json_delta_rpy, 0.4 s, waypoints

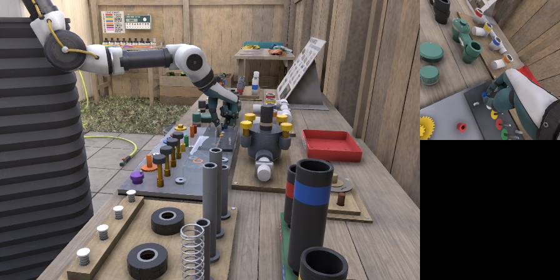R 532 -306 38, 0 0 -100, 100 5 0, 0, tips 16 36 125, 16 59 126, 6 44 68, -10 41 61, -22 40 55. Base. Camera 127 -1180 326, 36 87 -33, 92 -39 0

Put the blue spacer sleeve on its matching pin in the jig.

{"arm": {"position": {"x": -0.1, "y": -0.1, "z": -0.1}, "rotation": {"roll": 0.0, "pitch": -0.1, "yaw": 0.0}, "grip": 0.14, "thumb": {"thumb_x": -0.1, "thumb_y": -9.2, "thumb_z": -0.3}, "index": {"index_x": -0.9, "index_y": 8.4, "index_z": -0.9}, "middle": {"middle_x": 0.0, "middle_y": 0.0, "middle_z": 2.0}, "ring": {"ring_x": 0.0, "ring_y": 0.0, "ring_z": 1.5}, "little": {"little_x": 0.5, "little_y": -0.5, "little_z": 1.5}}, "base": {"forward": 0.0, "left": -0.1, "turn_left": 0.0}}
